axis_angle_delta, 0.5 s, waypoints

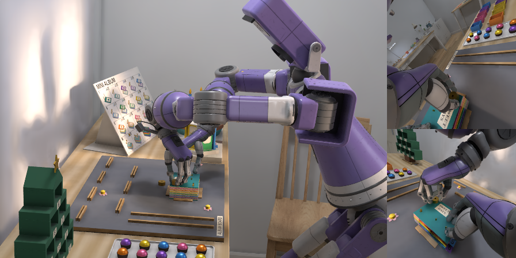R 435 18 77, -10 33 -94, 95 31 1, 14, tips 15 33 124, 23 61 125, 6 62 125, -10 41 66. L 475 111 76, -1 0 -100, 75 -66 -1, 17, tips 16 -29 125, 24 -61 126, 6 -61 126, -10 -43 55. Base. Camera 365 1854 763, 4 -96 -28, -100 -5 6

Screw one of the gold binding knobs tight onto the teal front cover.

right position: 0.0 0.0 -0.2; rotation: -0.23 0.95 -0.19 0.2; gripper: 1.5; thumb: 0.0 0.0 0.0; index: 0.0 0.0 0.0; middle: 0.1 0.2 0.2; ring: 0.0 0.0 0.0
left position: 0.0 0.0 -0.1; rotation: 0.01 -0.01 1.00 52.4; gripper: 2.4; thumb: 0.1 0.4 0.0; index: 0.0 -0.3 0.0; middle: 0.0 -0.4 0.0; ring: 0.0 0.0 0.0
base: 0.0 0.0 0.0
